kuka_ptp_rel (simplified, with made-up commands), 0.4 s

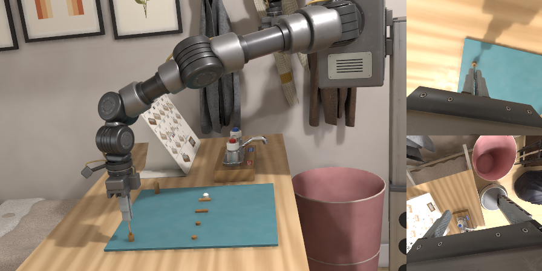R joints 150 57 -131 128 -82 31 -132, 380 -400 410, -1 0 -100, -97 -24 1, 110. L joints 84 42 -125 43 -58 24 -67, 577 573 82, 0 0 -100, 24 -97 0, 5. Torso joints 925. Base. Camera -57 1492 575, 38 -89 -26, -92 -37 -10

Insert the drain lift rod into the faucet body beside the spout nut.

R: PTP_REL {A1 0.12, A2 0.11, A3 0.00, A4 0.13, A5 -0.06, A6 0.02, A7 0.03}
L: PTP_REL {A1 4.44, A2 2.70, A3 1.45, A4 7.00, A5 -3.44, A6 -3.47, A7 1.53}
L: GRIP(0.0)
